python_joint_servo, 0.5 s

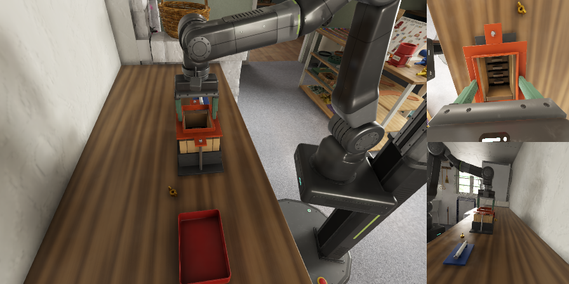R joints -19 29 73 0 78 91, 561 103 139, 0 0 -100, 95 31 0, 90. Torso joints 462. Base. Camera 435 614 502, 11 -74 -67, -98 -17 3
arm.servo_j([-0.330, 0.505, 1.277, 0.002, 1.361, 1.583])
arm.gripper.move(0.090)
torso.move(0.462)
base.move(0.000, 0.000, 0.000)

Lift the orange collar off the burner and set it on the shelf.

arm.servo_j([-0.326, 0.558, 1.015, 0.002, 1.570, 1.579])
arm.gripper.move(0.080)
